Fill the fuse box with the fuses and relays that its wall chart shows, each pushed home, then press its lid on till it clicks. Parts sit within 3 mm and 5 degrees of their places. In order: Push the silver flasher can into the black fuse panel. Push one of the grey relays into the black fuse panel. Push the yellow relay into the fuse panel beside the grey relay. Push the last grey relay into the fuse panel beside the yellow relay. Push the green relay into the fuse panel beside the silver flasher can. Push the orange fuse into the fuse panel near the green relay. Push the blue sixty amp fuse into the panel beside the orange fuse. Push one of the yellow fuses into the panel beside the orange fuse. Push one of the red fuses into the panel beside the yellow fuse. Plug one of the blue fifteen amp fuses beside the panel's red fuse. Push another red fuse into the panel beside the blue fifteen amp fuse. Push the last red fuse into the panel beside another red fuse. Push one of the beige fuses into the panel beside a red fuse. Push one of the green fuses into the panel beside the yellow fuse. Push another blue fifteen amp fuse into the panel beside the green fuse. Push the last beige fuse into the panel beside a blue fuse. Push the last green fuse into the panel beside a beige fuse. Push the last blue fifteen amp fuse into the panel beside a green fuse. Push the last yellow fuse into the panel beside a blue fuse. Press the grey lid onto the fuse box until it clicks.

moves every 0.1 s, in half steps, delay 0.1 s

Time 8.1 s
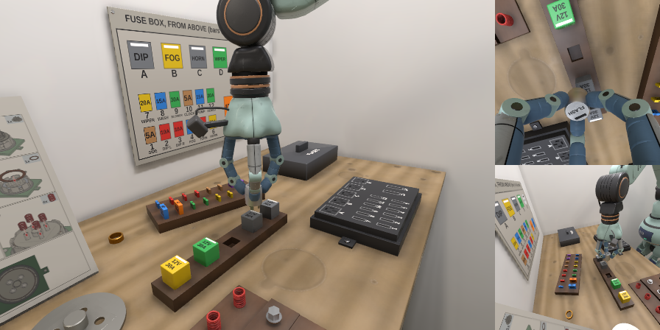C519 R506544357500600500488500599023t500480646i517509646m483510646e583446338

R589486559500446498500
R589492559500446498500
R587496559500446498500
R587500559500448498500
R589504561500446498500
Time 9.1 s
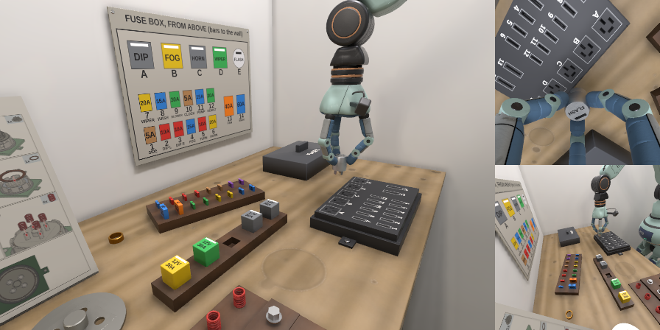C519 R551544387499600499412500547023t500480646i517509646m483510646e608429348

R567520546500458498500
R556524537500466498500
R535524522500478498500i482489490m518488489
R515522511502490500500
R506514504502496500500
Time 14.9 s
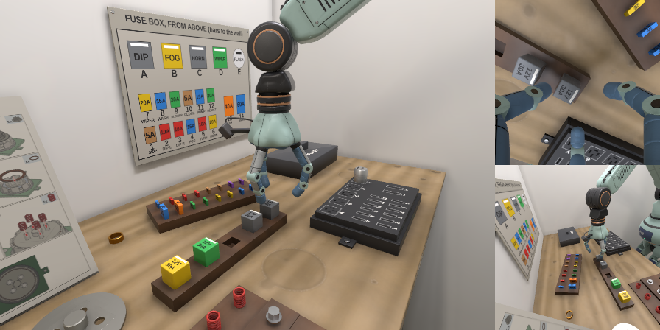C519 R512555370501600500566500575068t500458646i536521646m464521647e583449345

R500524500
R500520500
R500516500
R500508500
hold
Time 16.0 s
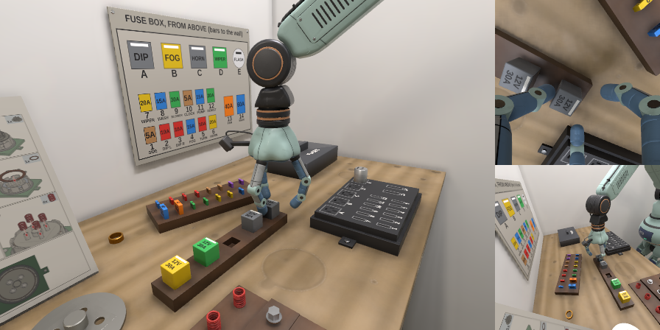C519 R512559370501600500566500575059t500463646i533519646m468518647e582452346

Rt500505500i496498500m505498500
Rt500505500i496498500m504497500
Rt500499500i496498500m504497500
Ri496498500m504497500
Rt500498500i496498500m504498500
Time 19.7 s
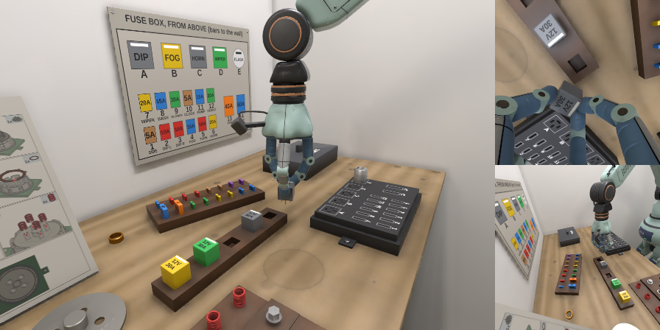C519 R520549369500600500517500599017t500466647i506505645m493505644e590441344

R532490494500434498500i492485491
R532492494500434498500
R534496494498432498500
R534498494498434500500t500519493i493485491m507489493
R532502494500436500500
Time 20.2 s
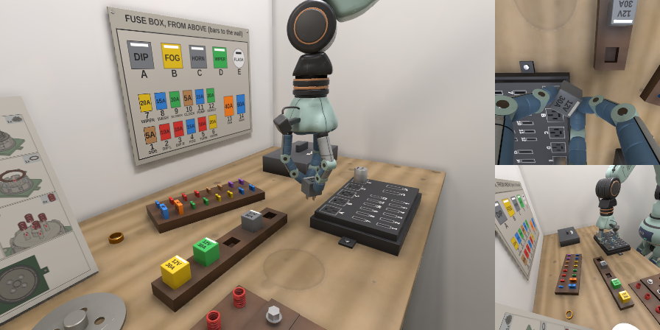C519 R528547367500600500461500592017t500466647i506505645m493505644e595436343

R528506494500442500500
R524510493500450498500i494485492m505489494
R518516497500464498500
R510522499500480500500
R504518498500492500500
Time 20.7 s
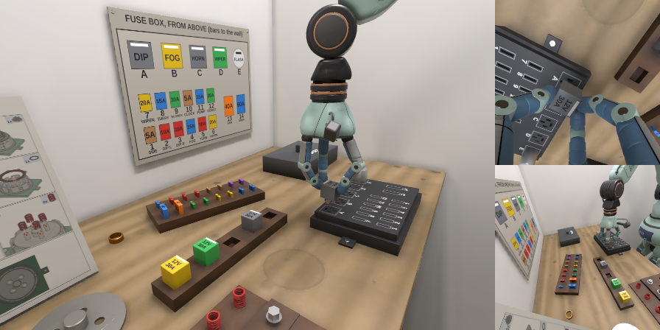C519 R535551366500600500424500565017t500466647i506504644m493504644e598433343

R502508498
R500502500i494486493m504489495
R500500500500500500500
hold
R498502502498498500500
R498506502498496498500
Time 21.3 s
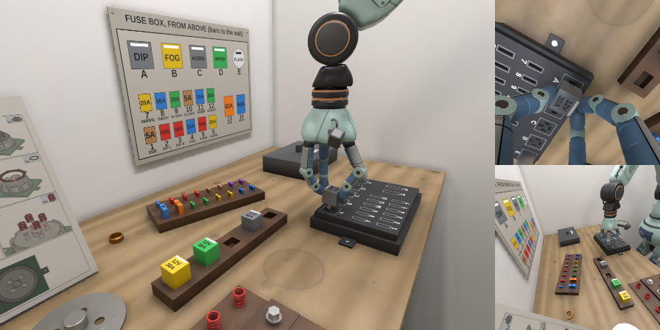C519 R535552366500600500423500564017t500466647i506504644m493504644e597434343

R498510502m503488495
R500512500
R500512500
R500512500
R500514500
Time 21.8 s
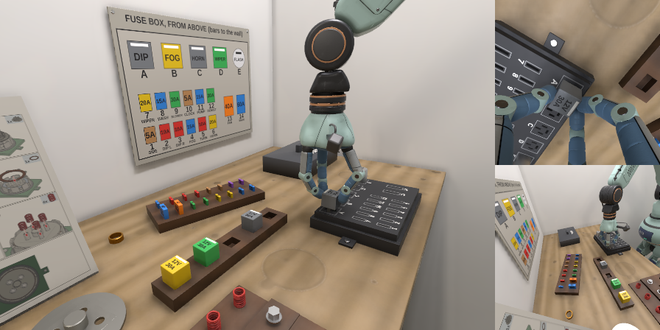C519 R535554366501600499422502563017t500465647i506504644m493503644e596435343

R500516500
R500520500
R500524500
R500526500
Rt500519494i486491489m514493490
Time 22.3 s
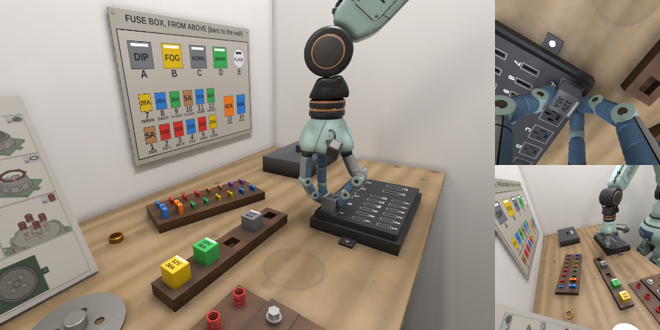C519 R535556366501600499422502563017t500465646i506504644m493503644e595436344

hold
R500518500500500500500
hold
R500514502i487491491m512492492
R500510502t500509498i493495496m506496496
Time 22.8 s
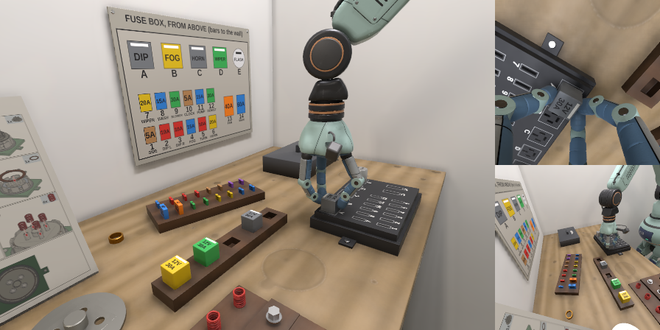C519 R535557366502600498422503563016t500466646i505505643m494504643e594437344

R500504502t500501500i499500500m500500501
R500500502t500498500i502501500m498501500
Rt500496500i503502500m497502500
R500500500t500490500i515508501m485508501
R500496500t500481500i527514502m475514503
R500490500t500488500i525513502m477513503
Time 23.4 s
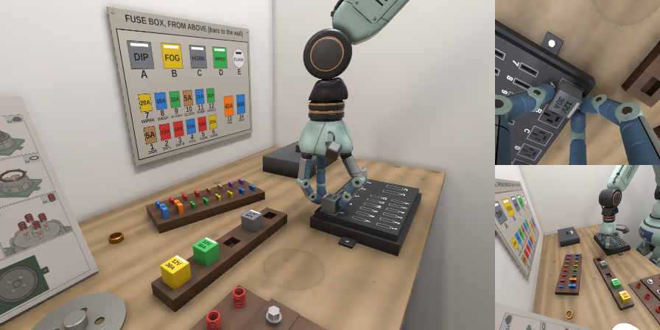C519 R535557366501600499422502563035t500457646i513510644m485509644e595436344

R500482500t500498500i517509501m484509501
R500468500t500507501i508504501m492504501
R500454500t500509500
R500448500
R498448500i501500500
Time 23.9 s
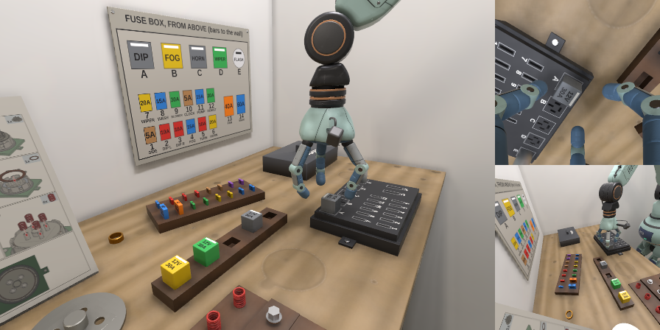C519 R535549366501600499422502563068t500456647i535521647m464521647e599432342

R498458500
R500472500
R500484500
R500494500
hold
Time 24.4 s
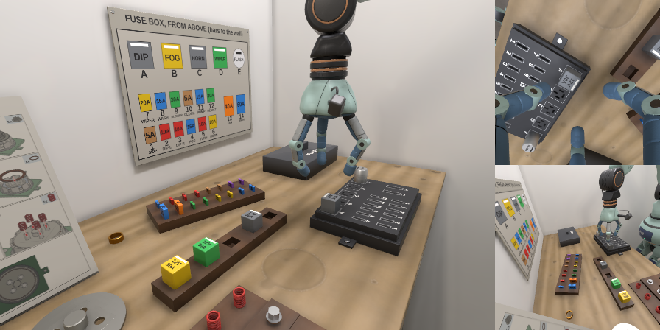C519 R535540366501600499422502563068t500457646i536521647m464521647e602430341

hold
hold
B501502502
B503507505
B506512508
B509517511
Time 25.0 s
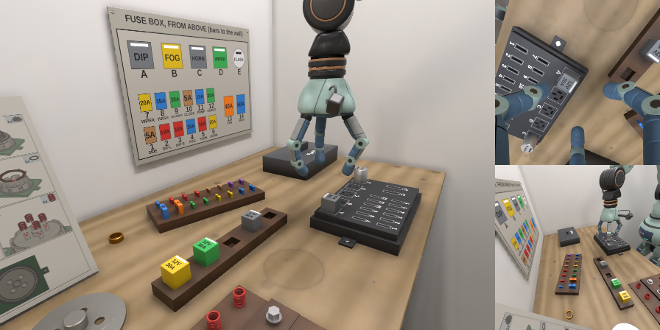C519 R532540364501600499422502562068t500457646i536521647m464521647e599430340

B511521514
B512525517
B514529520
B516532522
B517534524
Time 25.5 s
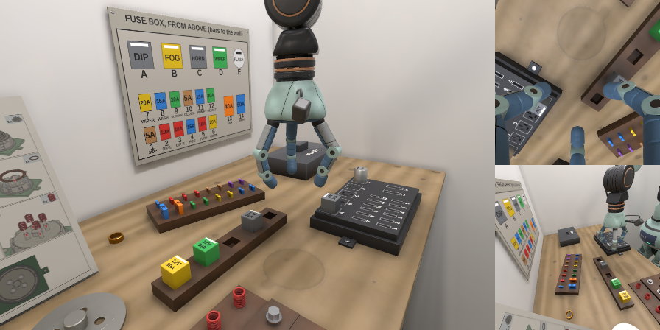C519 R516540352501600499418502557068t500457646i536521647m464521647e587430333

B517535525
B518537526
B518538526
B518538526
B518537525
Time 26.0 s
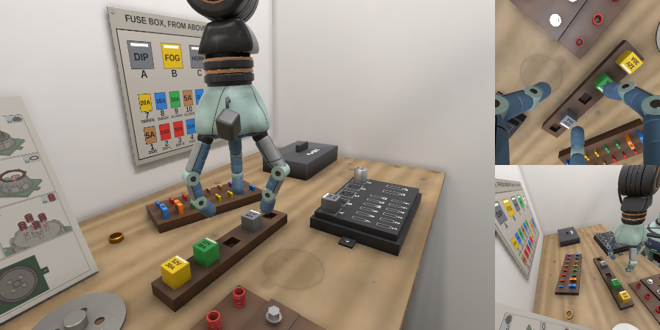C519 R490540330502600499413502548068t500457646i536521647m464521647e561430317

B518536525
B517534523
B515531522
B513528519
B512524516
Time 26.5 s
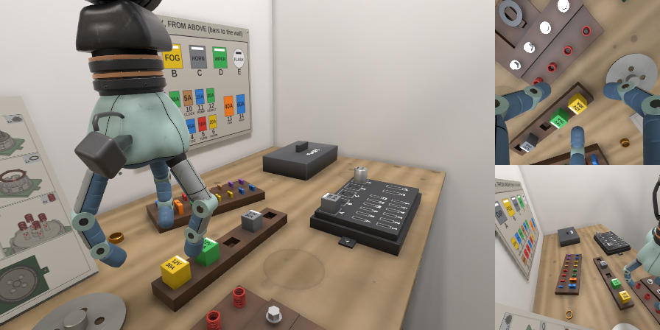C519 R472540309502600499409502541068t500457646i536521647m464521647e543430303

B510520514
B508515511
B506511508
B503506504
hold
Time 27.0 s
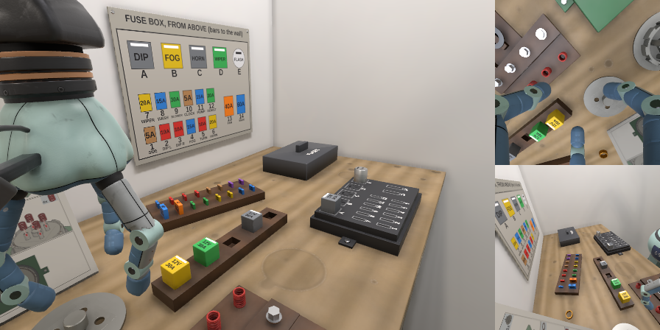C519 R464540300502600499407502538068t500457646i536521647m464521647e536430296

hold
R504500506500508500500
R503502510500520500500
R505502514500532500500
R509502521500540500500
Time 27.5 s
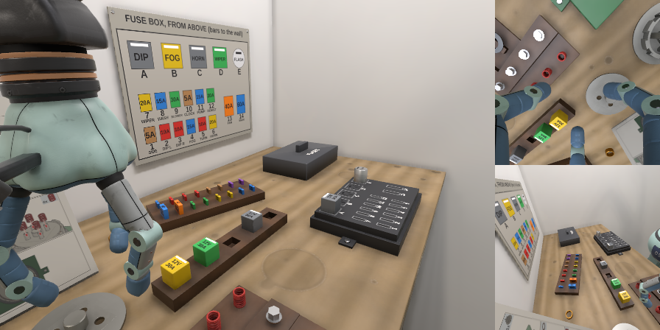C519 R465540302502600499412502547068t500457646i536521647m464521647e536430297

R510504527500550500500
R512504531500560500500
R514504533502564500500
R514506533502566500500
R514506535502566500500
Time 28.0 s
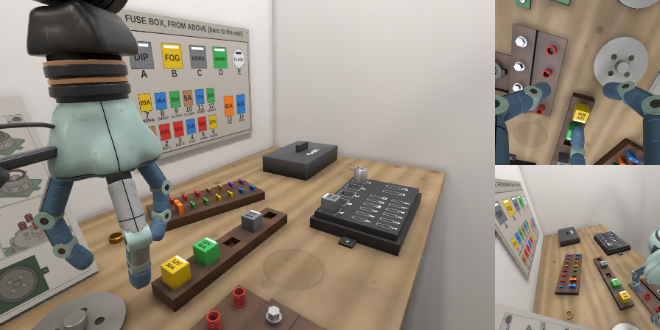C519 R468541309501600499447501585068t500457646i536521647m464521647e537429299

R512506535500564502500
R512508533500564502500
R514508533502564500500
R514508533502566498500
R514510533500566500500
